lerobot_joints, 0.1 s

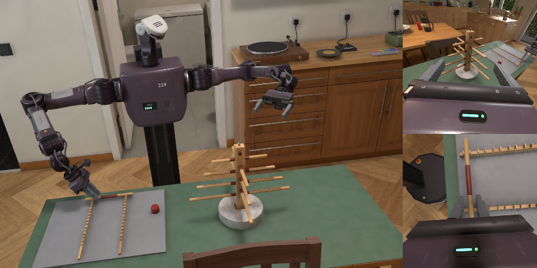R joints 100 88 -115 111 -60 22 -150, 388 -312 800, 5 51 -86, 100 -9 0, 26. L joints 109 120 -93 111 -41 49 -112, 430 427 1080, 70 -68 -23, -69 -72 0, 110. Torso joints 629. Base. Camera 1688 -64 1732, -87 14 -48, 20 98 -7
{"right_j1.pos": 99.9, "right_j2.pos": 87.9, "right_j3.pos": -115.4, "right_j4.pos": 110.8, "right_j5.pos": -60.4, "right_j6.pos": 22.3, "right_j7.pos": -150.2, "right_grip.pos": 24, "left_j1.pos": 108.6, "left_j2.pos": 119.7, "left_j3.pos": -93.1, "left_j4.pos": 110.6, "left_j5.pos": -40.6, "left_j6.pos": 48.7, "left_j7.pos": -111.8, "left_grip.pos": 100, "t1.pos": 628.8, "forward.pos": 0.0, "left.pos": 0.0, "turn_left.pos": 0.0}

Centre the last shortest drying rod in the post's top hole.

{"right_j1.pos": 98.2, "right_j2.pos": 87.1, "right_j3.pos": -116.3, "right_j4.pos": 109.8, "right_j5.pos": -58.1, "right_j6.pos": 21.9, "right_j7.pos": -150.7, "right_grip.pos": 24, "left_j1.pos": 108.6, "left_j2.pos": 119.7, "left_j3.pos": -93.1, "left_j4.pos": 110.7, "left_j5.pos": -40.6, "left_j6.pos": 48.8, "left_j7.pos": -111.8, "left_grip.pos": 100, "t1.pos": 628.8, "forward.pos": 0.0, "left.pos": 0.0, "turn_left.pos": 0.0}
